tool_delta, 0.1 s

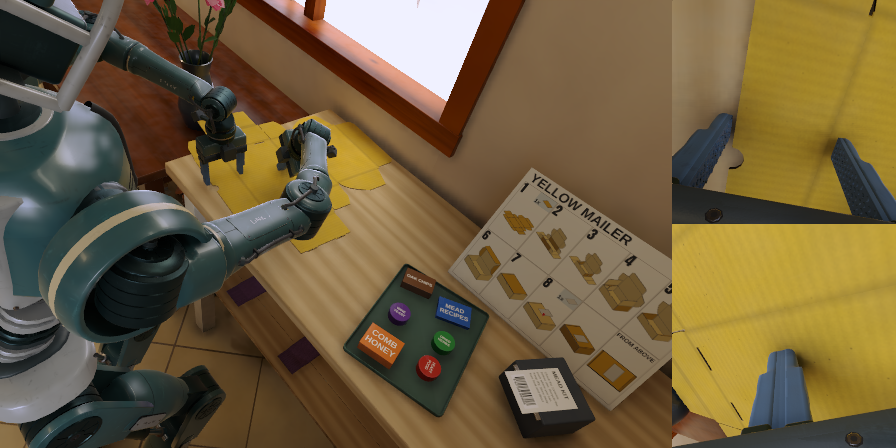R -8 757 918, -32 84 43, 38 53 -76, 0. L -151 759 853, 4 100 3, 80 -5 59, 81. Base. Camera 773, 13 71 69, 98 -18 0

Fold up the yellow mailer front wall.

R499509513498499501500 L501511501498500500499 B500500500
